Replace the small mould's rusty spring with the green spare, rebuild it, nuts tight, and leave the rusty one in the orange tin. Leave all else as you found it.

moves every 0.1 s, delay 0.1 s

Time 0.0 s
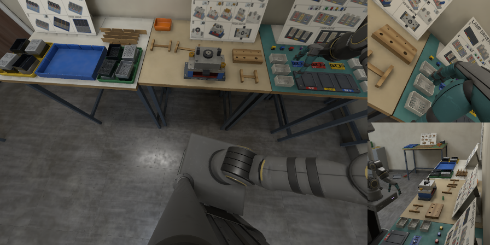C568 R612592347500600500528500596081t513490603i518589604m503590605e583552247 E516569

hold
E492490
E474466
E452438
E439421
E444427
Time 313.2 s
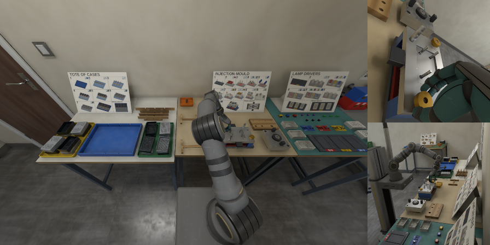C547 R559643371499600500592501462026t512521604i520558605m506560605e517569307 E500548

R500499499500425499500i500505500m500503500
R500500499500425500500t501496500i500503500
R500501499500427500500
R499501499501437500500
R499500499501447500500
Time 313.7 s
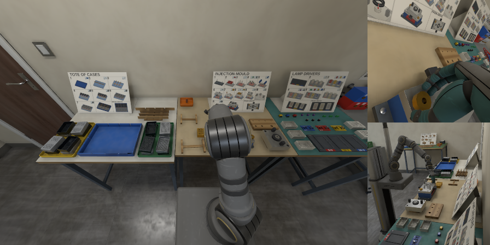C547 R559644371500600500577501564034t513516604i520563605m506563605e526553289 E500548

R500500499500455501500
R501499500500460500500
R502499501501465500500
R502498501501469500500
R501498501501471500500e533499495
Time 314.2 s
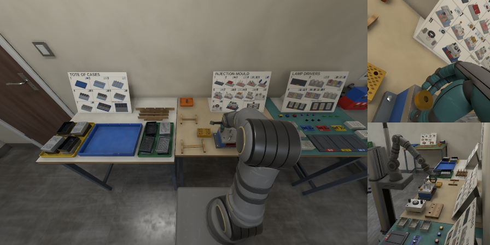C547 R559644370500600499527501596034t513516604i520563605m506563605e541549284 E500548

R501498500501472501500
R500499501500470501500e530503498
R501499501500461501500
R500499502501450501500
R501498502501440502500
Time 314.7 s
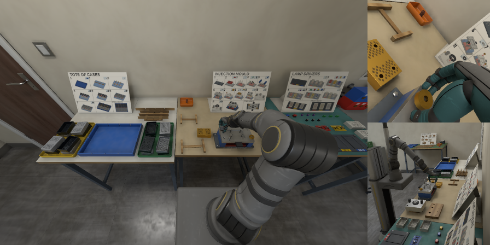C547 R559644370501600499475501597034t513516604i520563605m506563605e556552283 E500548

R501498502501433502500
R501499501501428501500
R502500500500426501500
R502501499500426500500
R503502499499426500500
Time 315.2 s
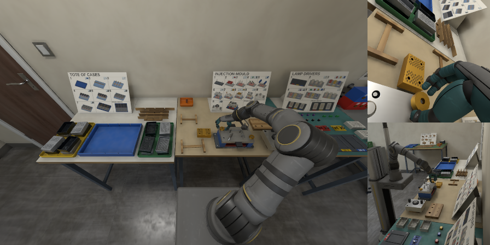C547 R558643371500600501403499525034t513516604i520563605m506563605e573567296 E500548

R502502500499426499500
R502502500499426499500
R501501500499434499500
R500501500499447499500t500501500m500499500
R500500499499465499500t500505500i500496500m500495500
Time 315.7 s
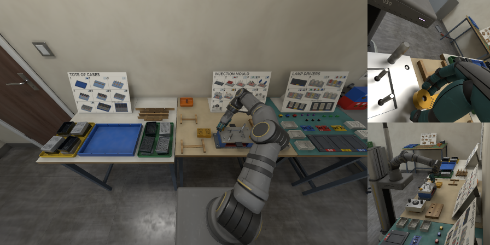C547 R559644371498600501429500430034t513516604i520563605m506563605e568585314 E500548

R500501499499481498500
R501500499t500505500i500496500m500495500
Rt500504500i500496500m500495500
Rt500503500i500496500m500499500
Rt500499500i500501500m500499499
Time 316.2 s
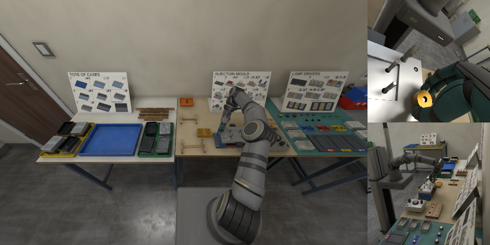C547 R559644370500600500441500419024t513522604i520558605m505558605e566587317 E500548

Rt500506498i499498499m500496498
Rt501512497i499495499m500493497
R501500500500508500500t501513497i499494499m500492498
R501500500500520500500t501512497i500494499m499492498
R501500500500538500500t501512497i499493499m499491498
R500500500500555500500t502513496i499493498m499491497
R500499500500567501500t502515496i499492498m500491497
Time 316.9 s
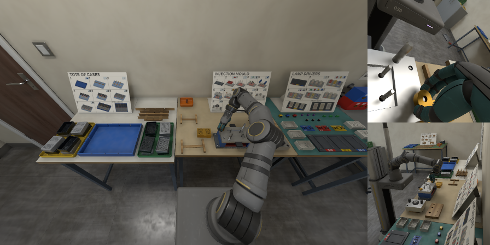C547 R559644371501600500416501446020t513524604i520557605m505556605e571582311 E500548

R500499499500573501500t502517494i499491497m500490496
R500499499500575501500t502518494
R500500500500575501500
R499500500500575501500
R499500500500574500500
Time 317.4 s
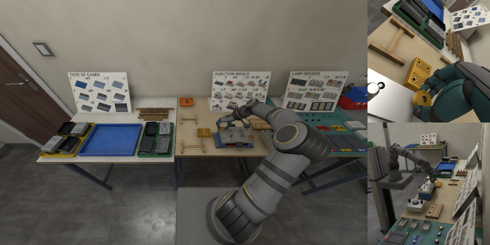C547 R559644371500600500414500552019t513523604i520555605m505554605e571562291 E500548

R500500500500571500500
R500500500500566500500
R500501500499560500500
R500500500500548500500
R499500500500537500500
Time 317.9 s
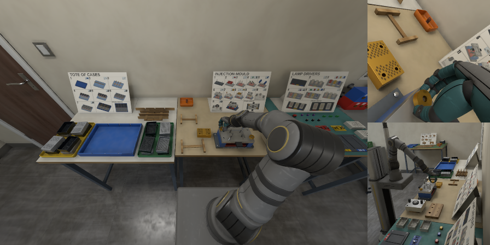C547 R559644370499600499495501600019t513524604i520556605m505555605e552550283 E500548

R499500501500530499500
R499500501500527499500
R499500501500527499500e468500504
R500500501500530500500
R500500501499535499500e467505508
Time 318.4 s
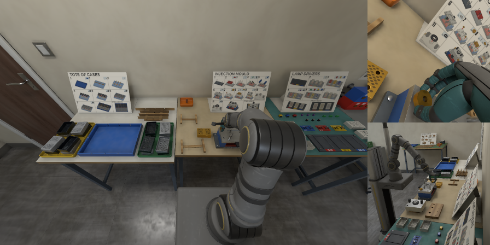C547 R558644370498600500538501593019t512524604i520556605m505555605e538550284 E500548

R500500502499539499500
R501500502500543498500
R501499502500553498500
R501499502499564498500
R501499502499571498500
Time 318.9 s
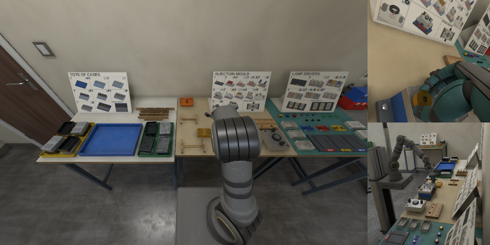C547 R559644370498600501594501534019t512523604i520555604m505555605e523555291 E500548

R501500502499573499500
R501500502499574499500
R501500502499574500500
R501500502499574500500
R501500501498570500500t505519494
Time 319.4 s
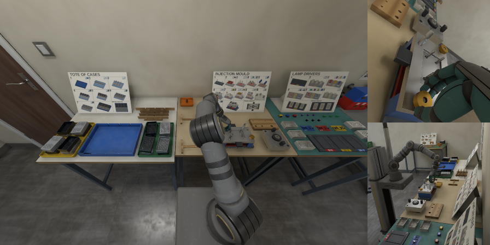C547 R559644371500600502579501439019t510523604i520555604m505555605e518574311 E500548

R501500501498559500500
R501500501498545501500
R501500501499527501500
hold
Rt506518494
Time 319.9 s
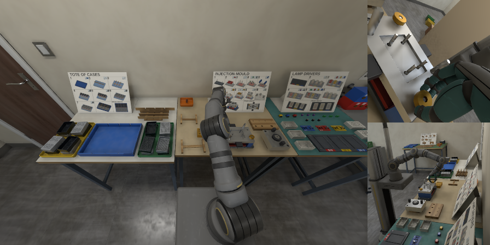C547 R559644371500600501528501404019t511524604i520556605m505556605e528585321 E500548

R501499500
hold
hold
R501499500500487500500t503513496i499494498m500493497
R501499500500473500500t501504499i500498499m500498499
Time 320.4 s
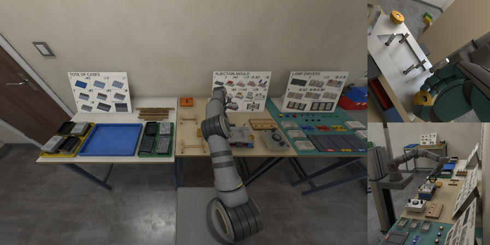C547 R559644371499600501530501405020t513524604i520557605m505556605e527584320 E500548

R501499500500453499500t500499500i500501500m500501500
R501499501500438499500t499498500i500501500m500502500
R501499500500429499500t500498500i500502500m500502500
R501499500499426499500t500498500i500502500m500502500
R500499499499426499500t500495500i500505500m500505500
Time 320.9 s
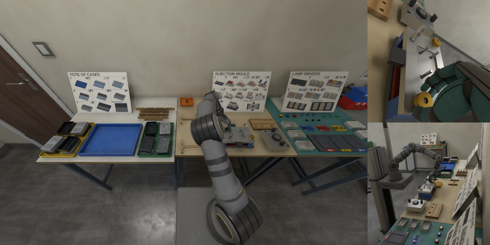C547 R559644371499600501596501473027t513520604i520559605m505559605e517569307 E500548

R500500499500425499500t500494500i500503500
R500500499500425500500t499495500i500502501m501503500
R499500499500427500500t500498500i500501501
R499500499500437500500
R500500499501448500500
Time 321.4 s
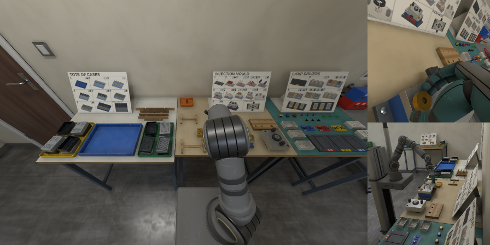C547 R559644370499600499576501565035t513515604i520563606m506563605e526553289 E500548

R500500500501455500500
R501499501501460500500
R502499501501465500500
R502498501500470500500
R502498501500472500500e532500495
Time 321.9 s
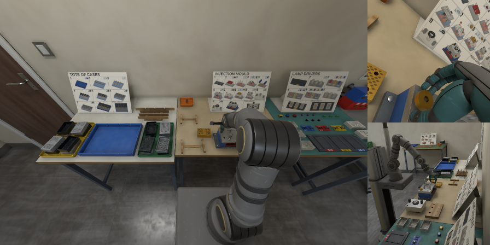C547 R559644370500600500527500596035t513515604i520563606m506563605e541549284 E500548

R501498501500473500500
R500499501500471501500
R500499501500463501500e538507500
R501499502501453502500
R501498503501443502500
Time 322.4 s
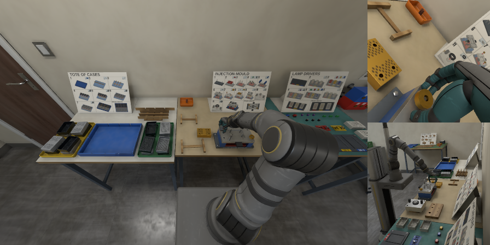C547 R559644370501600499477501597035t513515604i520563606m506563605e556551283 E500548

R501498502501435502500
R501499501501429501500
R502500500500427501500
R502501500500426501500
R502501500499426500500
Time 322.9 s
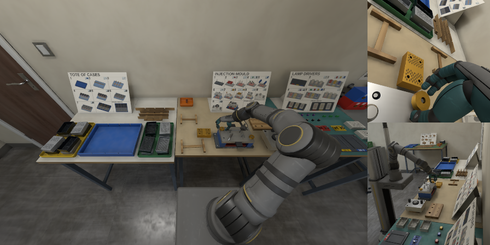C547 R559644371500600501404499530035t513515604i520563606m506563605e574566294 E500548

R502502500499426500500
R502502500499426499500
R501502499499432499500
R500501499499443499500
R500501499499460498500t500505501i500494500m500495500
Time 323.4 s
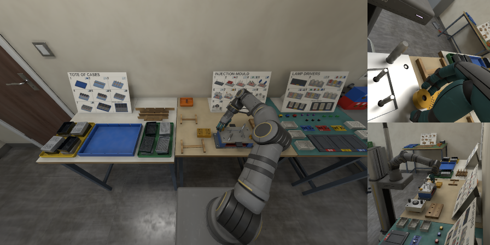C547 R559644371498600502427500432035t513515604i520563606m506563605e569585313 E500548

R501500499499478498500
Rt500505500i500494500m500495500
R501500500499498499500t500506500i500498500m500495500
Rt500505499i499496499m500498499
Rt501510497i499493498m500495498
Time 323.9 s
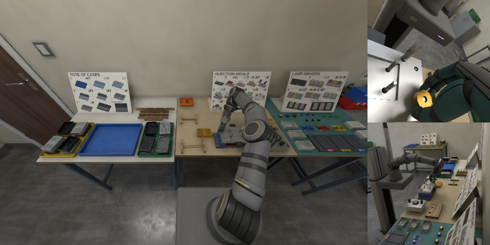C547 R559644371499600500441500419023t513522605i521558606m506558606e566587317 E500548

Rt501516494i498490497m499492496
Rt502517494i498490497m499490496
R501500500500506500500t501517494i498489497m499489496
R500499500500517500500
R500499500500534500500
R500500500500552500500
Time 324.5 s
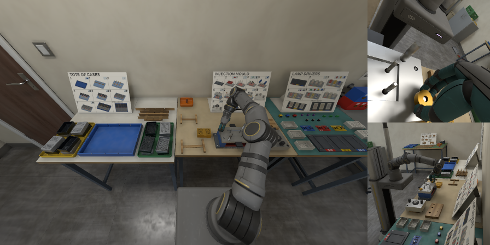C547 R559644370500600500433500426020t513525604i520556605m505557605e569585314 E500548

R500499500500566500500
R500499500500573501500
R500499500500575501500
R500499500500575501500
R500499501500575501500m500492497
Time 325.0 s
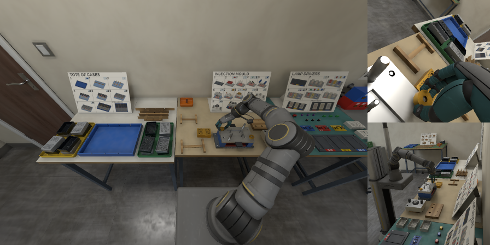C547 R559644370500600500401500516020t513524604i520556605m505556605e574567295 E500548

R500500501500574501500
R500500501500571500500
R500500500499566500500
R501501500499560499500
R501500500500549499500
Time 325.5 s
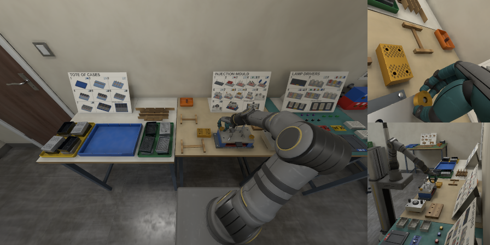C547 R559644370500600499467501595020t512523604i520555605m505556605e557552283 E500548

R501500501501538499500
R501500501501530500500
R501500501500528500500
R501500501500527500500e467500505
R501500501500529500500
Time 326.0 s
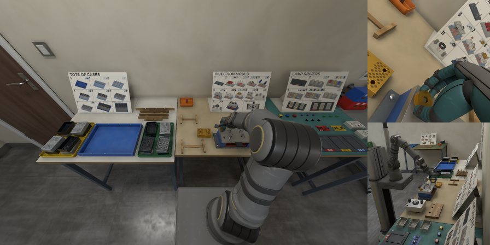C547 R559644370499600500522500598020t512524604i520555605m505556605e541549284 E500548

R501500501500534500500e466504507
R501500501500539499500
R502500501500543499500
R502500501500551499500
R502499501499562499500
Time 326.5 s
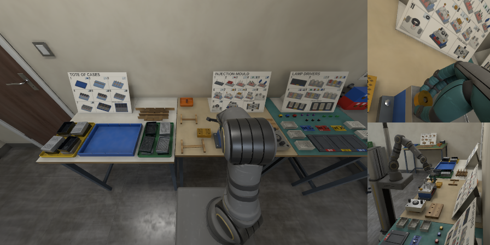C547 R559644370499600500569501572020t512524604i520555605m505556605e526553288 E500548

R502499501499570499500
R501500501499574499500
R501500501500574500500
R501500501500574500500
R501500500500574501500
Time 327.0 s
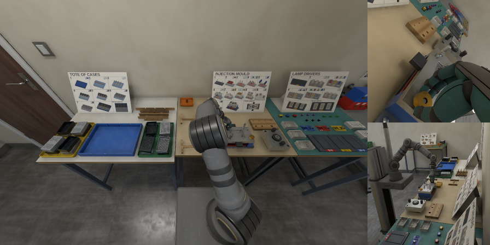C547 R559644371500600501597500475020t511523604i520554605m505556605e515569306 E500548

R501500500499573501500
R500500500499564502500
R500500500499550502500
R500500500499532502500
hold
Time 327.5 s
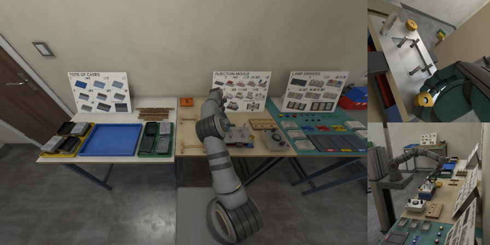C547 R559644371501600500536500407019t511524604i520555605m505557605e526585320 E500548

hold
hold
R500500500501488501500t503515496i499492498m500492498
R500500501501473501500t501506498i500497499m500497499
R499499500501453500500t500499500i500501500m500501500
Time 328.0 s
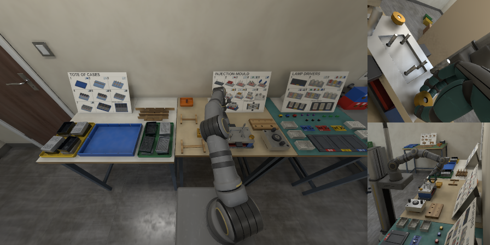C547 R559644371500600500534500406019t512524604i520555605m505557605e525584320 E500548

R500499500500439500500i500501500
R500499500500430500500t499498500i500502500m500502500
R500499499500426500500t499498500i500502500m500502500
R500500499500425499500t499495500i500505500m500505500
R500500498500425499500t500494500i500505500
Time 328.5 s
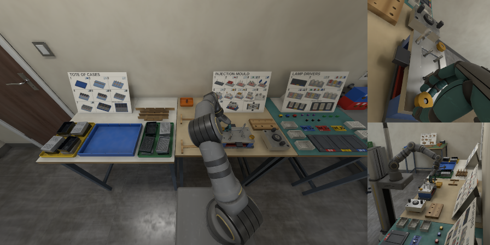C547 R559644371499600501596501472026t512521604i520558605m505560605e515566302 E500548

R500501499500425500500t500494500m501502500
R500501499500427500500t501497500
R499501499500436500500t501500501
R499501499500446500500
R499501499500454501500
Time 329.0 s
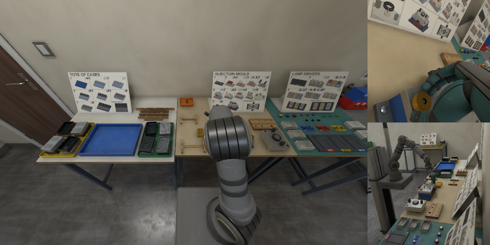C547 R559644371500600500571500570035t512515604i520562605m506563605e528552288 E500548

R501500500501459501500
R502498500501465500500
R502498500501470500500e535497492
R501498500501472500500
R500499501501473501500e531502496
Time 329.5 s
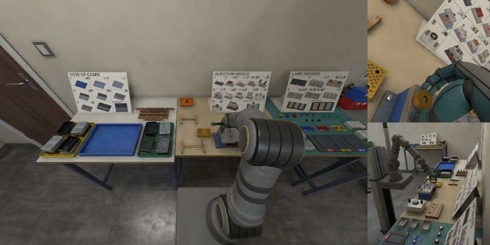C547 R559645370500600499523501597034t513516605i520562605m506562605e544550284 E500548

R501498501501471501500
R500499501500463501500
R500499501500453501500e540511504
R501498502501443501500
R500498502501435501500
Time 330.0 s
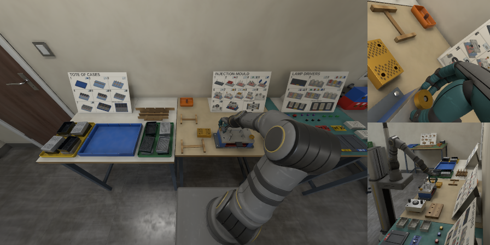C547 R559645370500600499469501595034t513516605i520562605m506562605e559553285 E500548

R501499501501430501500
R502500500500427501500
R503501500500426501500
R502501500500426500500
R502502500500426499500
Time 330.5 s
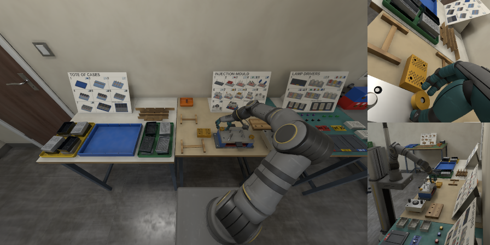C547 R559644371499600501402499519034t513516605i520562605m506562605e573570299 E500548

R501502499499426499500
R501502499499432499500
R500501500499443499500
R500501500499460498500t500506500i500495500m500495500
R500500500499478498500
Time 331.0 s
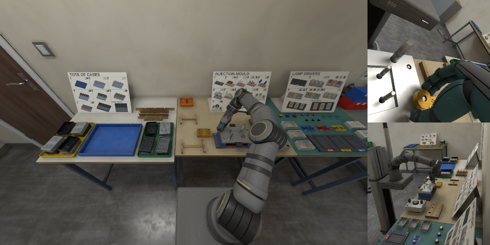C547 R559644371498600501432500427034t513516605i520562605m506562605e567586315 E500548

Rt500506500i500495500m500495500
Rt500504500i500495500m500495500
Rt500504498i499498499m500498499
Rt501511497i499495499m499495498
R501500500t502518494i498492498m499492497
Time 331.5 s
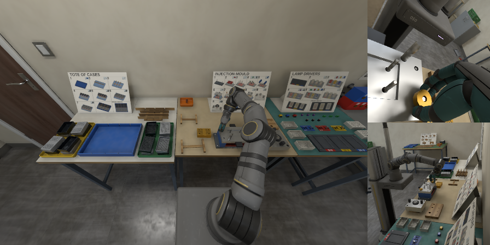C547 R559644371500600500441500419021t513524604i520558605m505557605e565587317 E500548

Rt502518494i499491498m499492497
R501500500500506500500t502518494i499489497m500491497
R501500500500517500500m500491497
R501500499500534500500
R501499499500552500500
R500499499500565500500
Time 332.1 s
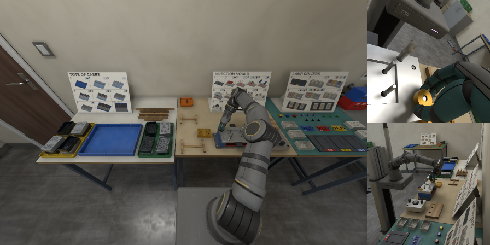C547 R559644371500600500423500436019t512525604i521557605m505557605e570582312 E500548

R500499499500572501500
R500499500500574501500
R499499500500575501500
R499500500500575501500
R499500500500575500500
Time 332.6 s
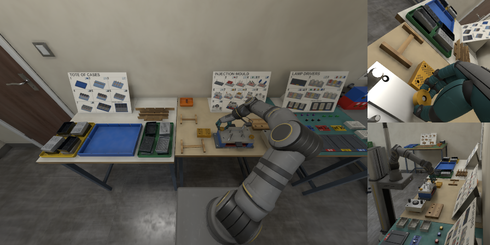C547 R559644371500600500407500538019t512524604i521556605m505555605e571563292 E500548

R499500500500572500500t503520493
R499500500500567500500
R500501500499561500500
R500500500500550500500
R499500501500539500500
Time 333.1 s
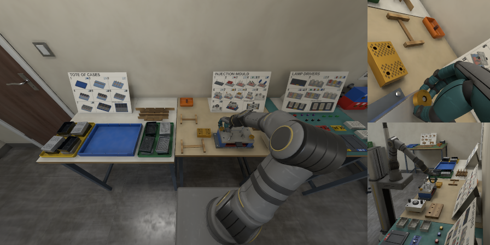C547 R559645370500600499485501599019t512524604i521556605m505555605e552551284 E500548

R499500501501530500500
R499500501500527500500
R499500502500526499500e467500505
R499500502499529499500
R500501502499534499500e462505509
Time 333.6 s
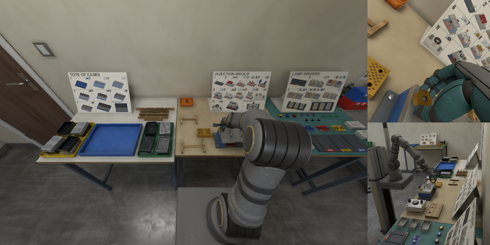C547 R559645370499600500531500595019t512524604i521556605m505555605e538550285 E500548

R500500502500539499500
R501499502500542498500
R501499503500552498500
R501499503499562498500
R501499503499570498500
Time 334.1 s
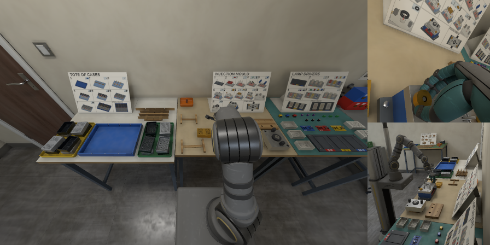C547 R559645370498600500582501557019t512524604i520555605m505555604e520556292 E500548

R501499503499573499500
R501500502499574499500
R501500502499574500500t505520494m500494498
R501500502499574500500
R501500502499572500500
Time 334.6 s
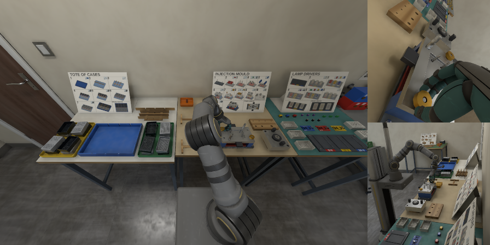C547 R559645371499600501588501452019t511523604i520555605m505555605e516575311 E500548

R501500501498562500500t506518494
R502500501498549500500t506517495
R502500501499530501500i498491497
Rt506517495
hold
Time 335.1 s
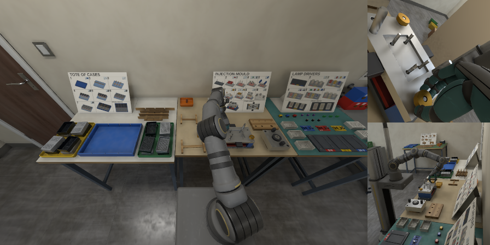C547 R559645371500600501529501404019t511524604i520556605m505556605e526586321 E500548

hold
R501499500499489500500t505515496i499491498
R501499500499476499500t502506499i499497499m500497499
R501499500500458499500t500499500i500501500m500501500
R502499501500444499500t499499500i500501500m500502500
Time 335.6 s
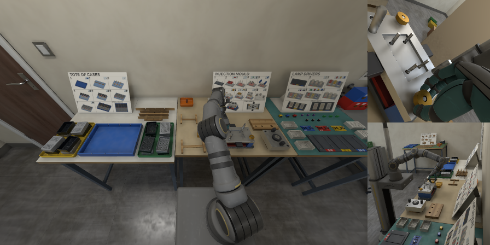C547 R559645371499600501543501410020t513524605i520557605m505556605e522583318 E500548

R502499501500436499500t499498500i500502500m500502500
R500499500499433499500t499498500i500502500m500502500
R500499499500433499500t500494500i500505500m500505500
R499499499500432499500t500493499i500504500m501504500
R500500499500432499500t500494499i500502500
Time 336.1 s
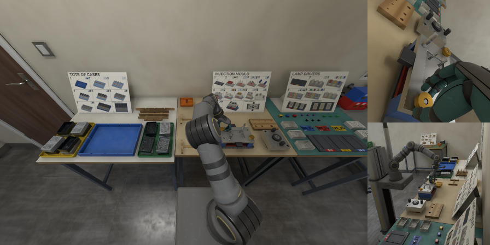C547 R559644371499600501598501482030t512519605i520561605m504561605e514565301 E500548

R499500499500432499500t501497500
R499500499500433500500t501500500
R499500499500435500500
R500500500500447500500
R501499501501459500500
